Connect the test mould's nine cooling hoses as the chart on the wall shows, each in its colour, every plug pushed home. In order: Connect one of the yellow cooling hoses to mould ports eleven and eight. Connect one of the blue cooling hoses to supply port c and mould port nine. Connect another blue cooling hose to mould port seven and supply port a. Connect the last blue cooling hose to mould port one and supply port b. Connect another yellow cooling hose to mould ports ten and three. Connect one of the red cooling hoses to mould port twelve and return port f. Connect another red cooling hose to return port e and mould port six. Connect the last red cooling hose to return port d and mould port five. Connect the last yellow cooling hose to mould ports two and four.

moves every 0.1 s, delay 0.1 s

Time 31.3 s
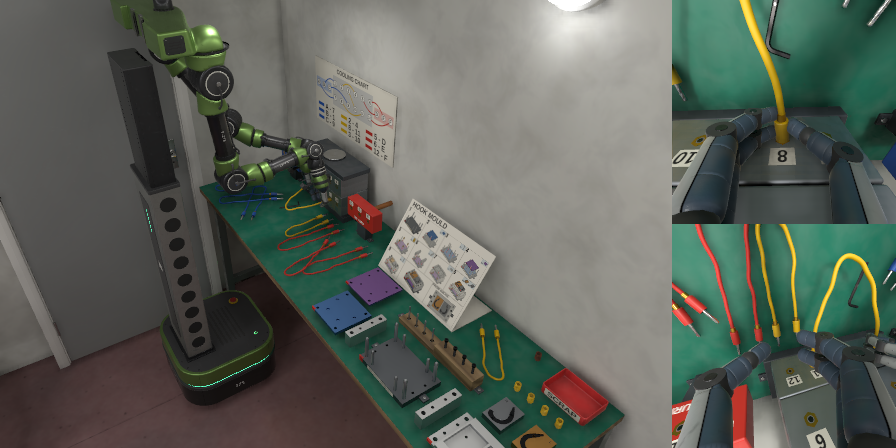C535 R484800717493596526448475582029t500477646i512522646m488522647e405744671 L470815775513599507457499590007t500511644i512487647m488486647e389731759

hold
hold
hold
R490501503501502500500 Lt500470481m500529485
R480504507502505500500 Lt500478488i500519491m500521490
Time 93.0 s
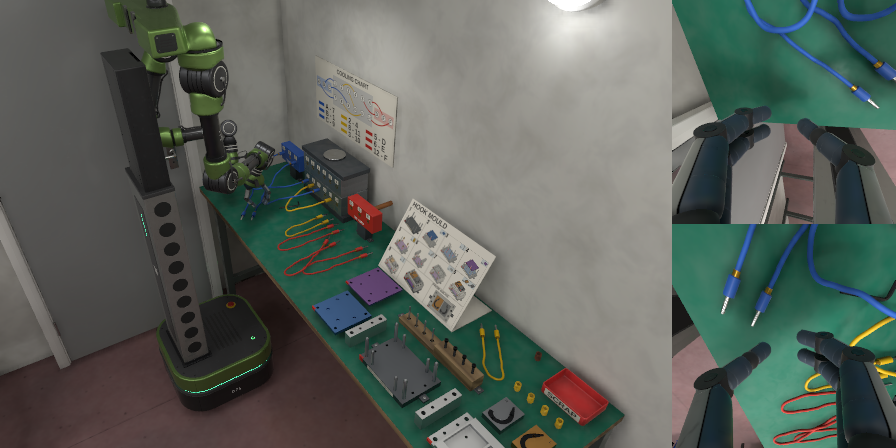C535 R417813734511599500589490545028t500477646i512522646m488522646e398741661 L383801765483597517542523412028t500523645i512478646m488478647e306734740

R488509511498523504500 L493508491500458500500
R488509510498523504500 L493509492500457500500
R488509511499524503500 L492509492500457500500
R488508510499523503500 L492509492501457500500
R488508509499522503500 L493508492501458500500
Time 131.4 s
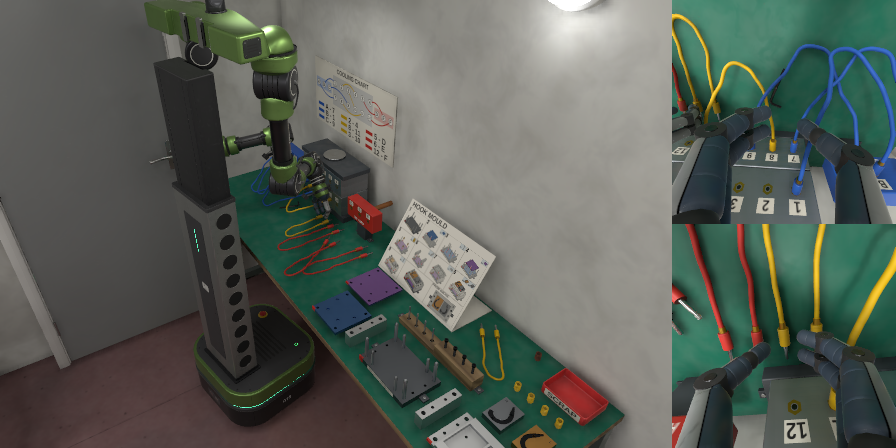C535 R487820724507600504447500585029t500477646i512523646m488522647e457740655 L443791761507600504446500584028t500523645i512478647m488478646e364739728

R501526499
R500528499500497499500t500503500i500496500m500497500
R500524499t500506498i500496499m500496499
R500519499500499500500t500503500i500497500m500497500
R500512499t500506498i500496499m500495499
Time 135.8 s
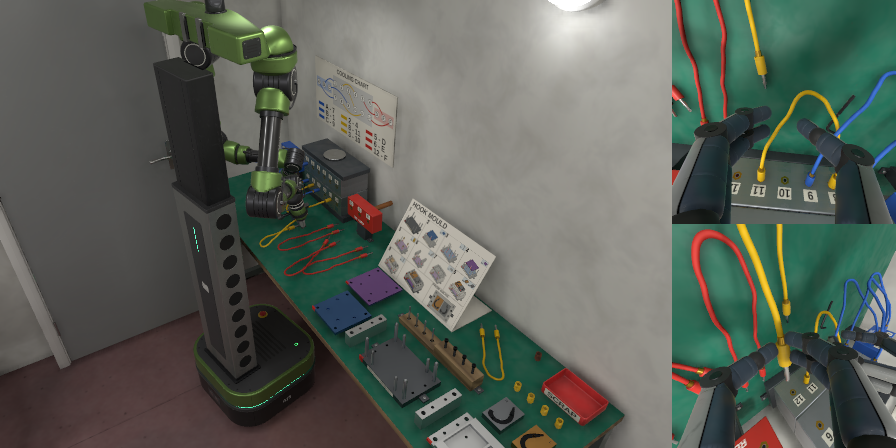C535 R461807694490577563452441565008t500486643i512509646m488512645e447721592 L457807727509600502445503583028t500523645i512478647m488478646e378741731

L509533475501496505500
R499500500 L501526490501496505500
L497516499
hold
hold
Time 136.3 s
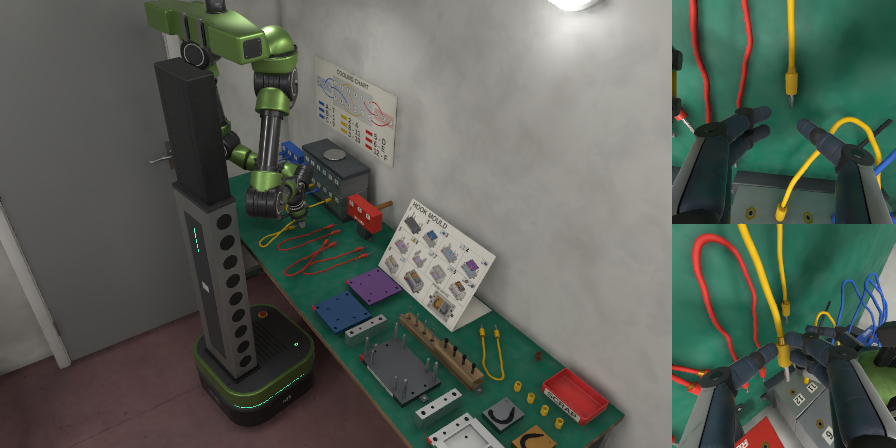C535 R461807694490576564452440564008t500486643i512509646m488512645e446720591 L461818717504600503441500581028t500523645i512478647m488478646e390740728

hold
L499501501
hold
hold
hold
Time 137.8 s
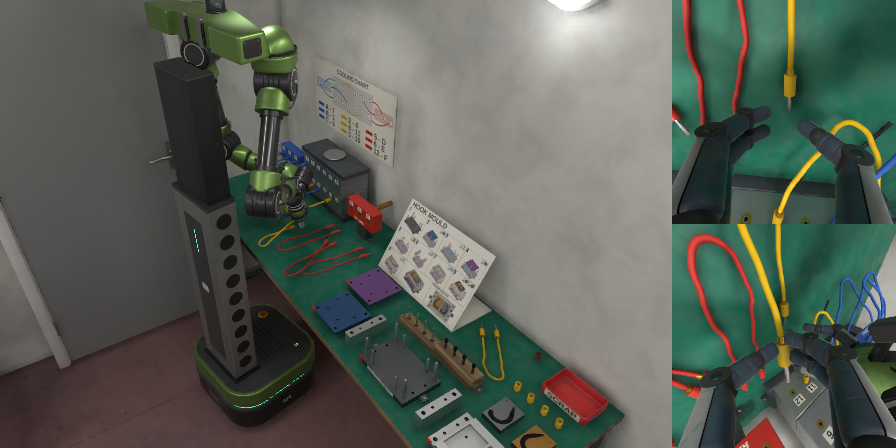C535 R461807694489574566455437563008t500486643i512508646m488512645e445720591 L460819718503600503440500580028t500523645i512478647m488478646e390740728

R499500499508506505500
R500500500505504503500
hold
hold
hold
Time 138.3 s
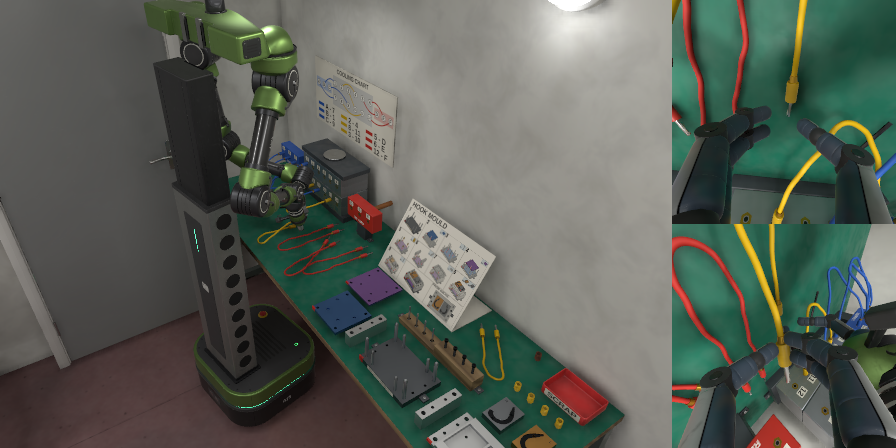C535 R461807694491567574464428560008t500486643i512508646m488512645e436718591 L460819718503600503440500580028t500523645i512478647m488478646e390740728

R499499500
hold
hold
L498500500
L493504498499500502500
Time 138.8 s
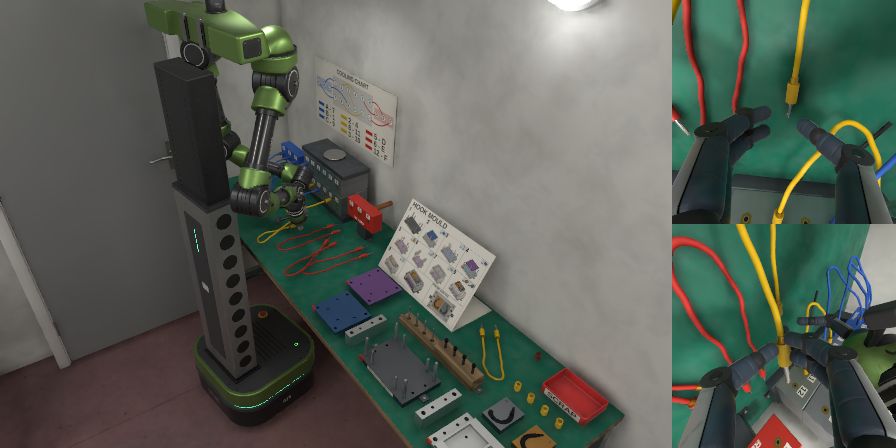C535 R461807694491566574465428560007t500486643i512508645m488512645e436718591 L460819718503600503440500580028t500523645i512478647m488478646e390740728

L486509496497500503500
L480515494496500505500
L477519492495500506500
L481522494496500505500
L487522496497500504500
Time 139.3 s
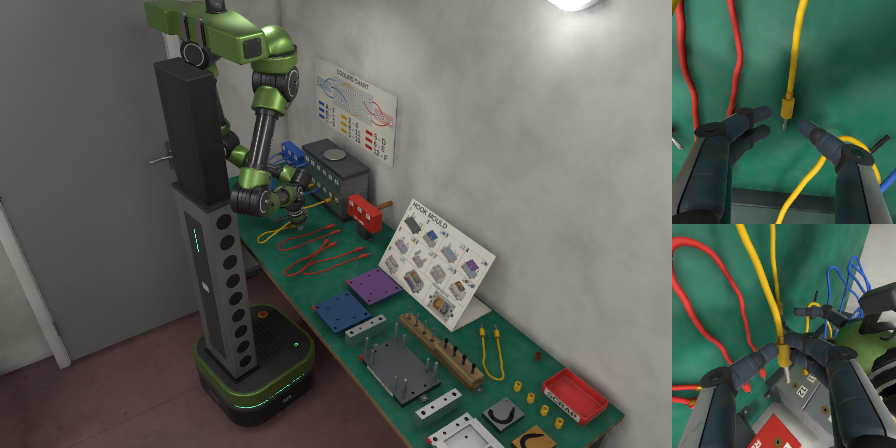C535 R461807694491566574465428560007t500486643i512508645m488512645e436718591 L455823716499600500440500580028t500523645i512478647m488478646e389740728

L494519498
L498515499
L499510500
hold
hold
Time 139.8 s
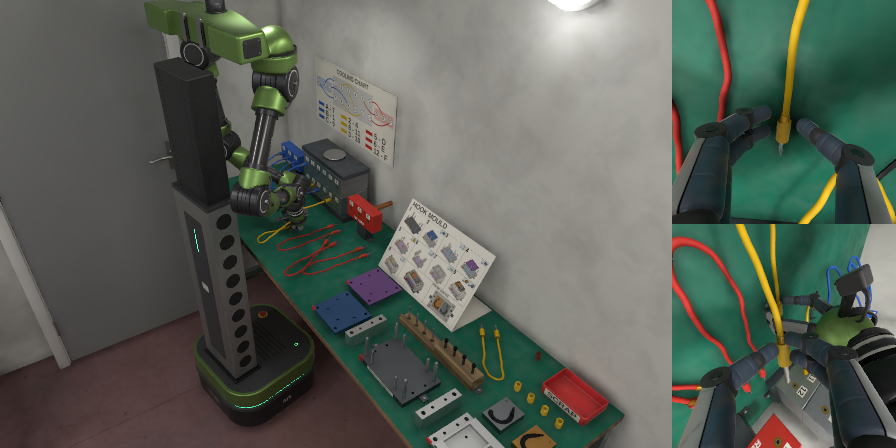C535 R461807694491566574465428560007t500486643i512508645m488512645e436718591 L452830715495600497440499580028t500523645i512478647m488478646e390740728

Lt500496500i500505500m500504500
Lt500495500m500505500
Lt500495500i500506500
Lt500495500i500506500m500505500
Lt500495500i500506500m500505500
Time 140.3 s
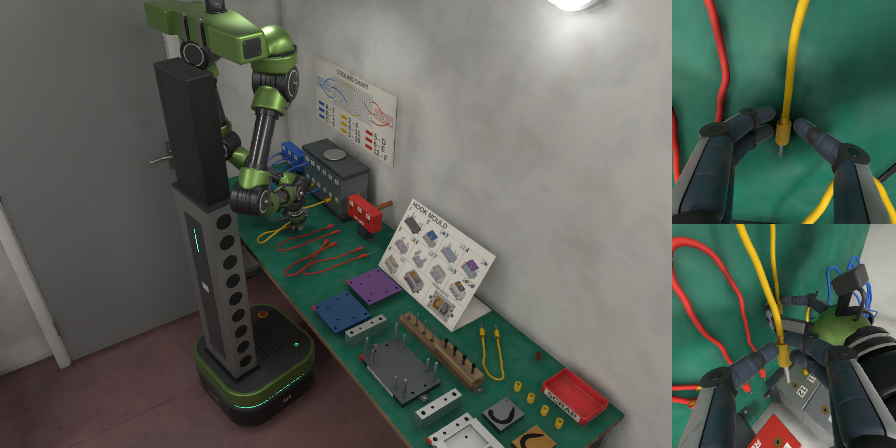C535 R461807694491566574465428560007t500486643i512508645m488512645e436718591 L452830715495600497440500580019t500519645i512482647m488482646e391740728

Lt500495500i500506500m500505500
Lt500495500i500506500m500505500
Lt500499500i500501500m500501500
Lt500491496i500507497m500507497
Lt500483492i500513494m500513495
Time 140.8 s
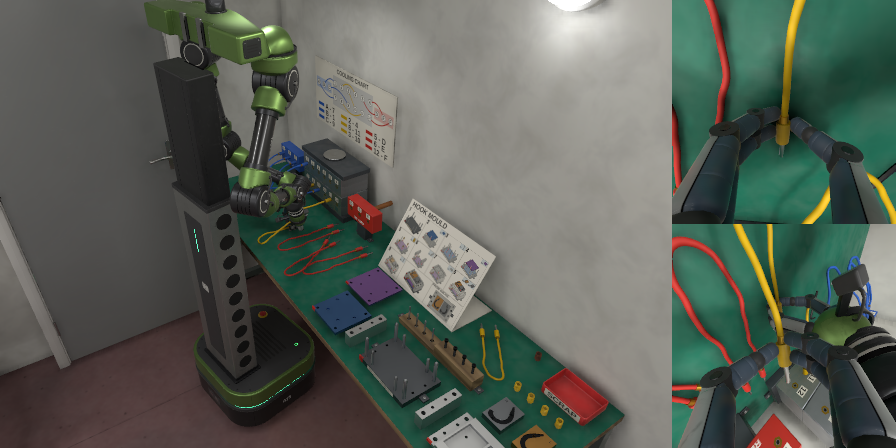C535 R461807694491566574465428560007t500486643i512508645m488512645e436718591 L452830715495600497440500580011t500515646i512488648m488485647e391740728

Lt500477488i500519491m500519492
hold
Li500518492
hold
hold
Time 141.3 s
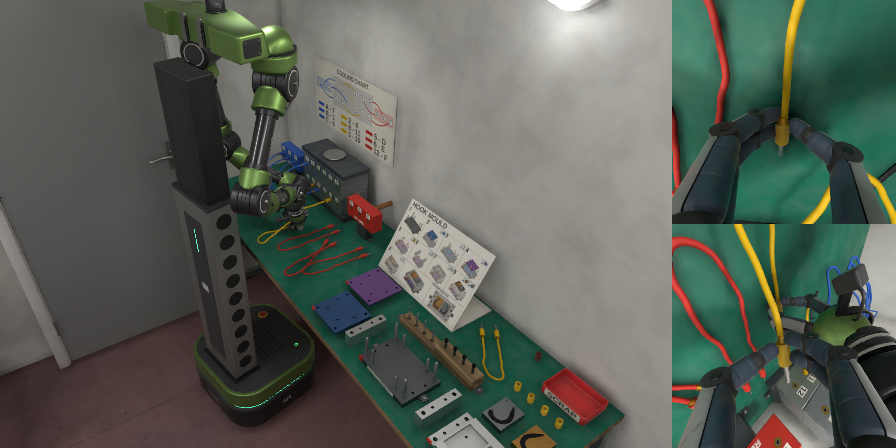C535 R461807694491566574465428560007t500486643i512508645m488512645e436718591 L452830715495600497440500580008t500513645i512489647m488486647e391740728

L499492502
L497483505500500499500
L495470510500500496500
R499499502 L492460516500501492500
R500491508496499499500 L489452521499501487500
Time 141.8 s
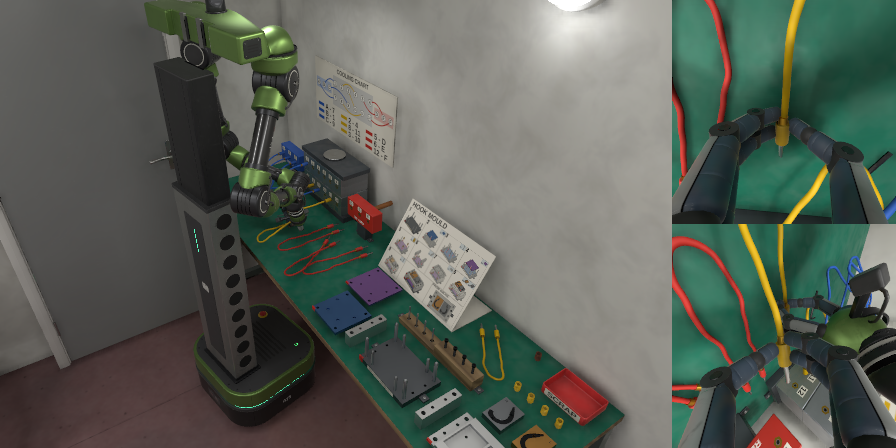C535 R461807694491566574465428560007t500486643i512508645m488512645e436718591 L452825717497600497440501580008t500512645i512489647m488486647e388740729

R502483518492498499500 L486449528500501482500
R506480535485498497500 L481458538500501479500
R509482552481497496500 L478470548500501478500
R512488565477497495500 L476484554499501479500
R513492573476497495500 L477492553500501481500
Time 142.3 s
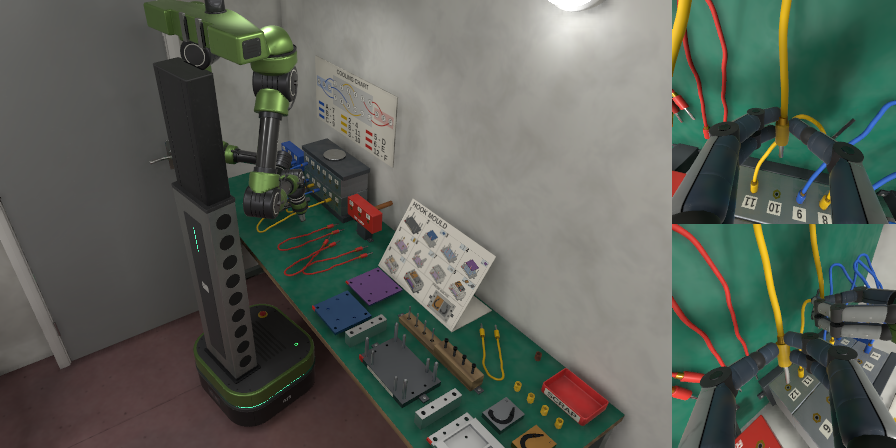C535 R463802704491576564461438568007t500486643i512508645m488512645e444724597 L447810729520598496443515581008t500512644i512489647m488486647e365739735

R514495576475497495500 L481497544500501484500
R514497577474497495500 L485498533501501488500
R513502576474496495500 L490499519
R513509573473496494500
R510524559474496494500 L498500503
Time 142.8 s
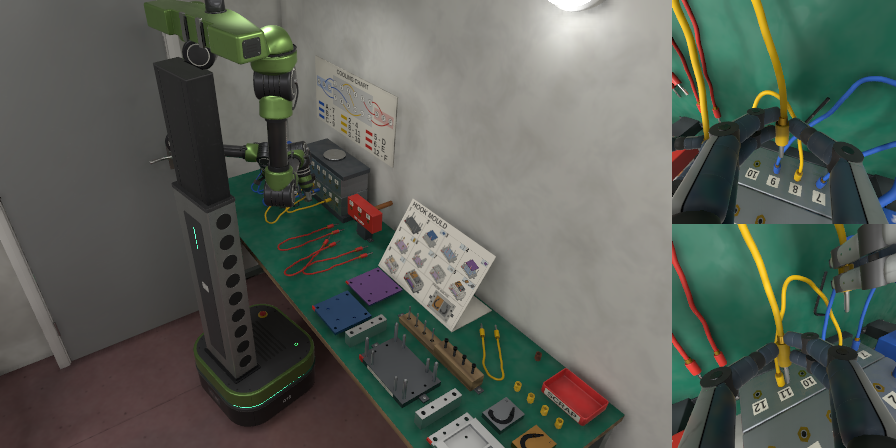C535 R468802732494593536454466582007t500486643i512508645m488512645e454740636 L441808743537593495448525582008t500512644i512489647m488486647e346734731

R509536544476497494500
R510534528482498496500
R512524518489499497500
R510512510
R507505504498500499500
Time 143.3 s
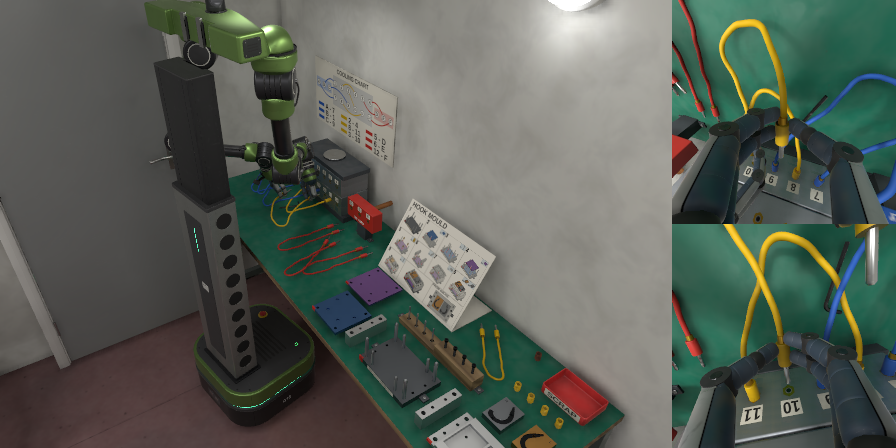C535 R473813747499599510450491586007t500486643i512508645m488512645e457738671 L441808744537593496448525582007t500512644i512489647m488486647e345733730

hold
hold
hold
hold
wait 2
R500499498
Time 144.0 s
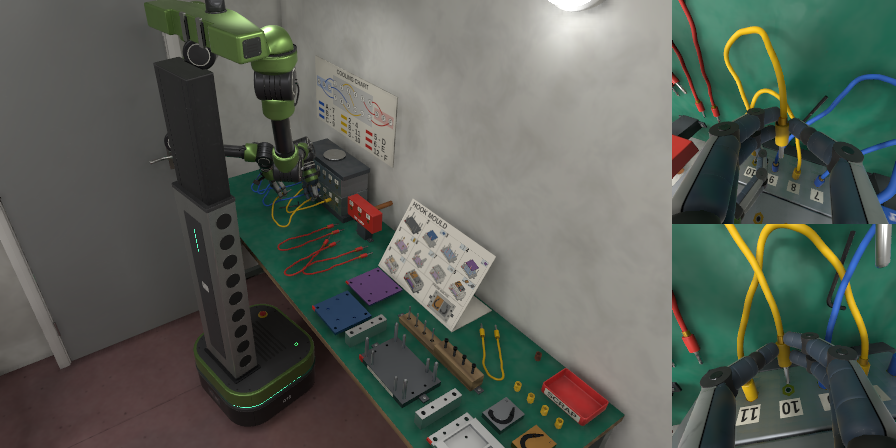C535 R474814747500600509450492586007t500486643i512508645m488512645e457737674 L441808744537593496448525582007t500512644i512489647m488486647e345733730

L500499498
hold
R500499498 L500499498
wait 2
R502499500499499502500
R504498501498499504500
R506498502496499506500
R507498502496499507500
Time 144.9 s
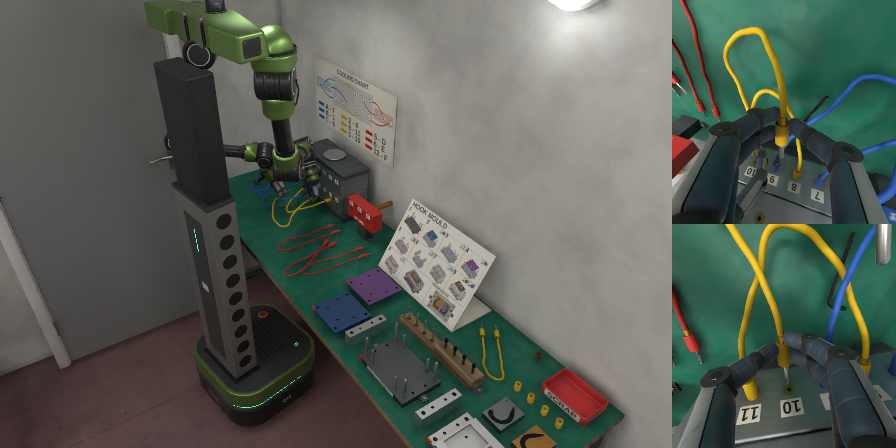C535 R474814747498600508450492586007t500486643i512508645m488512645e458737674 L441808744538593496448525582007t500512644i512489647m488486647e345734731

R507498503496499508500
R507498503496499507500
R507498503497500506500
R508498504497500504500
R508499504
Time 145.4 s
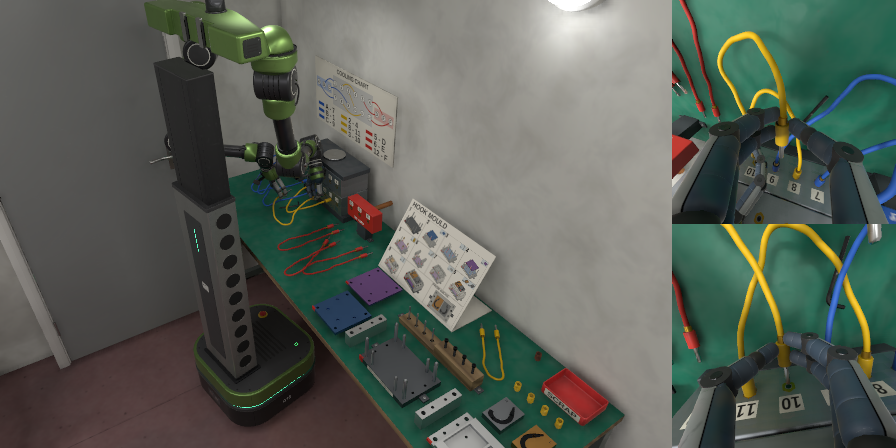C535 R477814749489599502449492586007t500486643i512508645m488512645e460736679 L441808744537593496448525582007t500512644i512489647m488486647e345734731

R508499505
R506499503500500500500
hold
hold
hold
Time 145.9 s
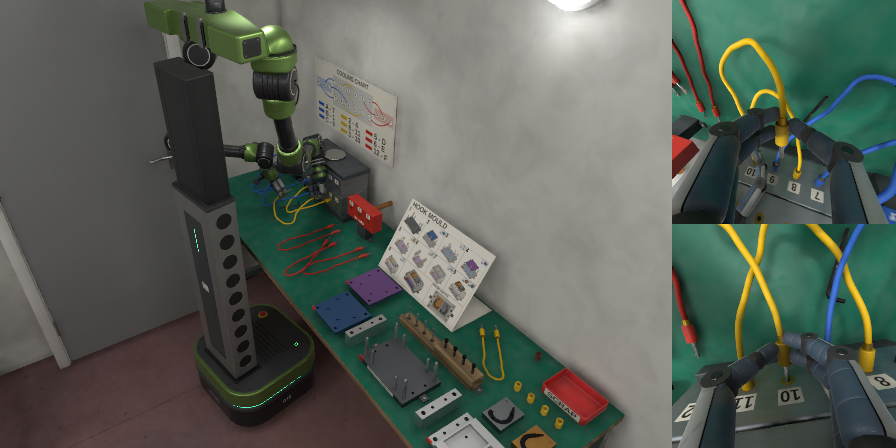C535 R479814750488599501449492586000t500493641i512501643m488509644e461734682 L441808744538593496448525582007t500512644i512489647m488486647e345734731

Rt500505499i500493498m500495499
Rt500506498i500492497
Rt500492506i500504504m500505505
R504499501t500495505i500503503m500503504
R506499503i500503503m500501503
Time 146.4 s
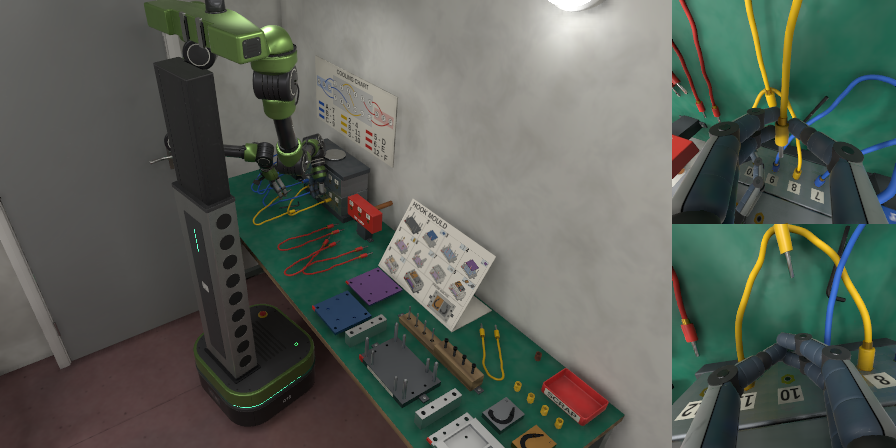C535 R479814750488599502449492586000t500493643i512502645m488506645e461734682 L441808744537593496448525582007t500512644i512489647m488486647e345734731

Rt500501502m500497501
R500500499500500500500t500504500
Rt500504500
Rt500508496i500493497m500493497
R499500498t500515492i500487494m500487494
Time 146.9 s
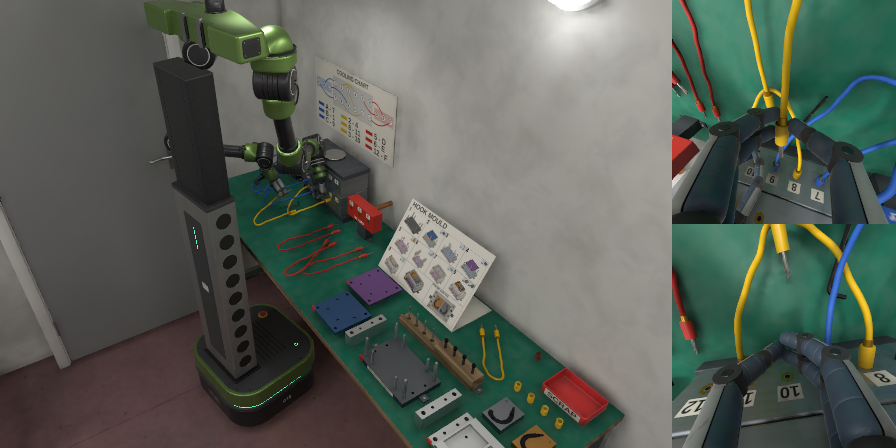C535 R480814750490599503449493586000t500493645i512504647m488504647e461735682 L441808744537593496448525582007t500512644i512489647m488486647e345734731

Rt500519488i500484491m500484491
Rt500517490
Rt500510495i500491496m500491496
R499499498t500503499i500497499m500497499
R498499498t500497502i500501501m500501501
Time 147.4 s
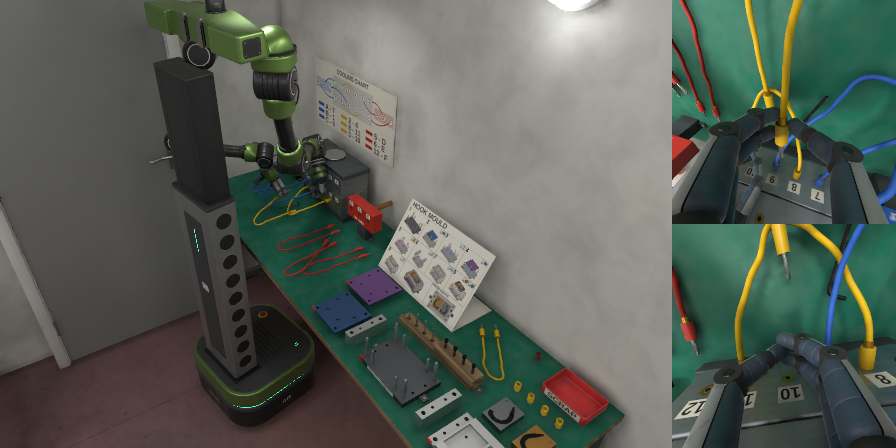C535 R480814750489599502449493586000t500497643i512501645m488501645e461735682 L441808744537593496448525582007t500512644i512489647m488486647e345733731

R497499497t500498501i500501500m500501500
hold
hold
hold
hold
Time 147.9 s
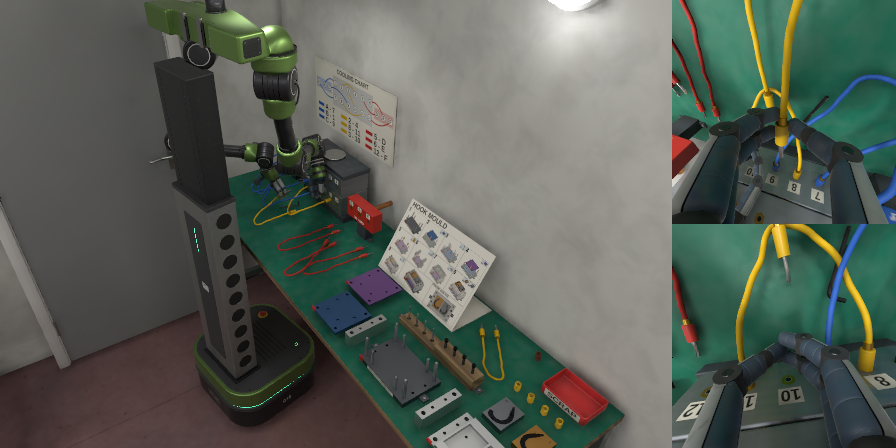C535 R479814750489599502449493586000t500495644i512503646m488503646e461735682 L441808744537593496448525582007t500512644i512489647m488486647e345733731

hold
Rt500499500i500501500m500501500 L498499503495501499500
Rt500494501i500506501m500506501 L496497507490501498500
Rt500488501i500513501m500513501 L493496513483502496500
R498499498t500487501i500514501m500514501 L492494516479502494500
R491494493502499499500 L491494518476502493500
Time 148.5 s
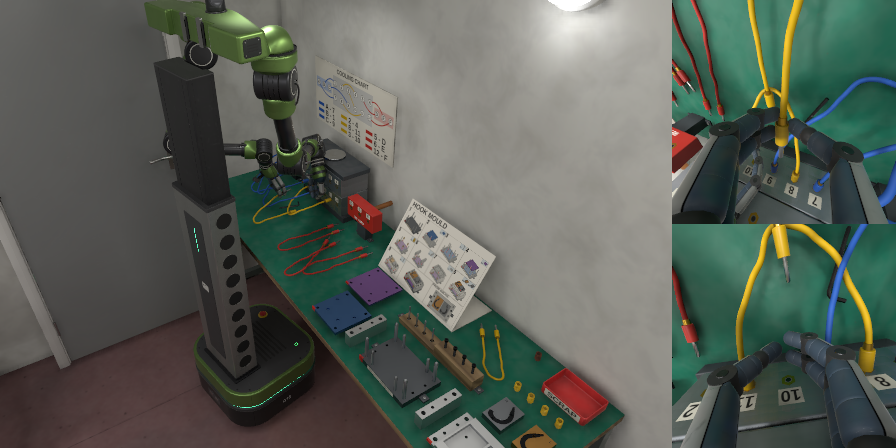C535 R479814750489599502449493586002t500489645i512508647m488508647e461735682 L440808745539591488449532580007t500512644i512489647m488486647e344733726

R482488486505497497500i500505500m500505500 L491493519475502492500
R473482476510493490500 L492493520475502492500
R466478467514489483500 L492493519476503493500
R457479460516488482500 L492494517480503494500
R448484456516488486500 L494494513484502495500
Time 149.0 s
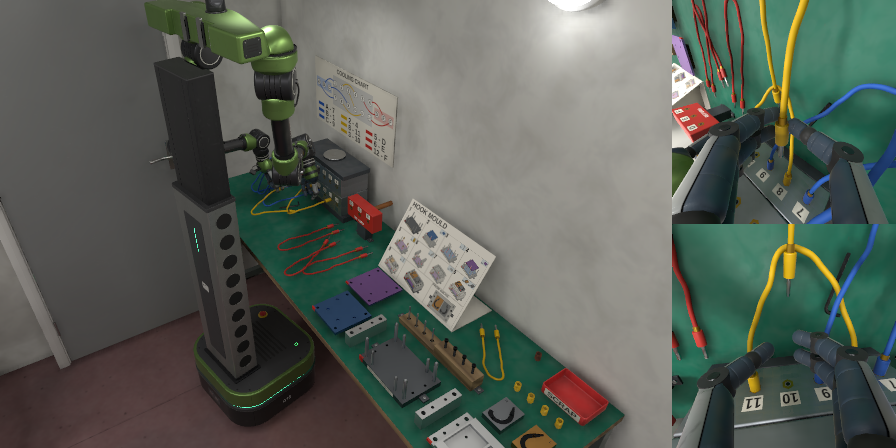C535 R471809743499599511442490581020t500481645i512518647m488518647e457738669 L437805753546577456456563564007t500512644i512489647m488486647e354734709

R442494456512491495500 L495496508490501497500
R439504459508494502500
R444516467504497502500
R451526476501499499500
R462529485500501494500 L500500500
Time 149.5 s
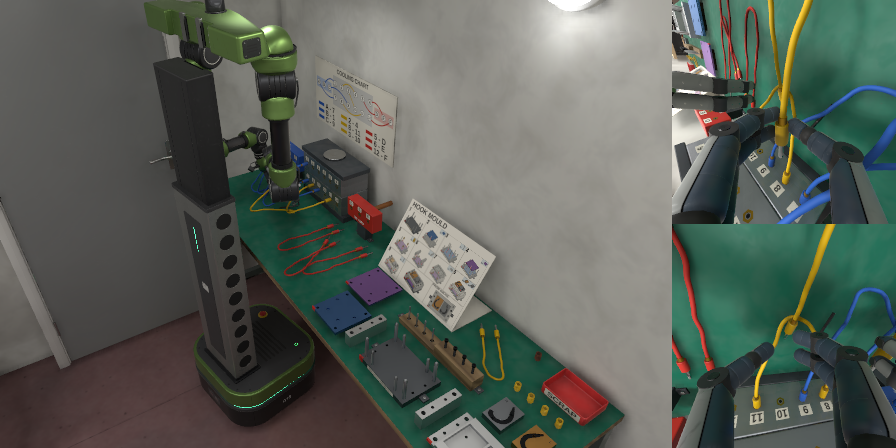C535 R451808729504597525434484574020t500481645i512518647m488518647e456740646 L435804755548570447459571557007t500512644i512489647m488486647e363736709

R472527492499501492500
R483519496
hold
hold
R498501499
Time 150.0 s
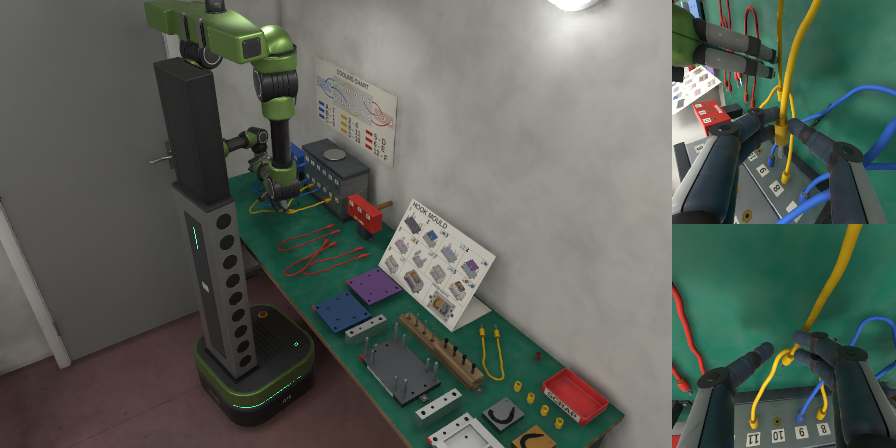C535 R442817726512596524434490574020t500481645i512518647m488518647e456741648 L435804755548570447459571557007t500512644i512489647m488486647e363736709

R499500499500500500500 L500499499499501500500
hold
hold
L499500499500500500500
hold
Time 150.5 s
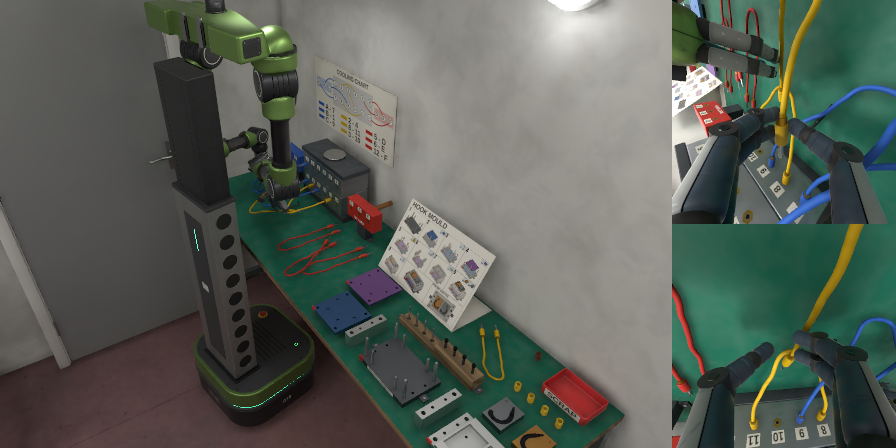C535 R442817726512596524434490574020t500481645i512518647m488518647e456741649 L435804755548569446460572557007t500512644i512489647m488486647e363736709

L500500499
hold
R500499499
R500496499503499503500
R500494499506499505500
R499493499507501508500
